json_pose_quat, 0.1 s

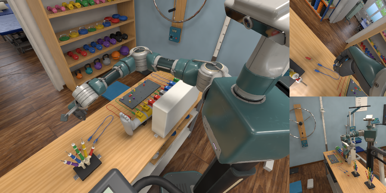R 624 -213 1006, -6 -8 -100, 84 -54 -1, 4, tips 16 37 124, 21 57 125, 4 56 125, -13 51 122, -28 53 109. Base. Camera 340 265 1577, -4 -73 -68, -100 6 -1
{"arm": {"position": [0.624, -0.213, 1.006], "rotation": [0.020, 0.876, 0.481, -0.045], "gripper": 0.004, "thumb": [0.016, 0.037, 0.124], "index": [0.021, 0.057, 0.125], "middle": [0.004, 0.056, 0.125], "ring": [-0.013, 0.051, 0.122], "little": [-0.028, 0.053, 0.109]}, "base": [0.000, 0.000, 0.000]}

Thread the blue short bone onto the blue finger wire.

{"arm": {"position": [0.646, -0.166, 1.019], "rotation": [0.021, 0.849, 0.526, -0.048], "gripper": 0.000, "thumb": [0.016, 0.044, 0.122], "index": [0.021, 0.053, 0.124], "middle": [0.005, 0.053, 0.124]}}
